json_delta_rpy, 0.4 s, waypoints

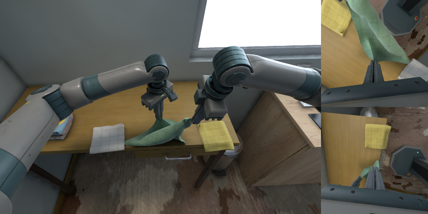R 468 -152 1025, 16 11 -98, -99 0 -16, 2. L 564 -20 931, 3 -3 -100, -70 72 -4, 2. Base. Head -3 49. Camera 135 -5 1488, 66 -3 -75, -5 -100 0

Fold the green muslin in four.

{"right": {"position": {"x": -1.1, "y": 8.1, "z": 38.1}, "rotation": {"roll": 3.0, "pitch": -4.0, "yaw": 0.8}, "grip": 0.04}, "left": {"position": {"x": -23.9, "y": 40.8, "z": 59.3}, "rotation": {"roll": -4.4, "pitch": -3.0, "yaw": 13.8}, "grip": 0.00}}
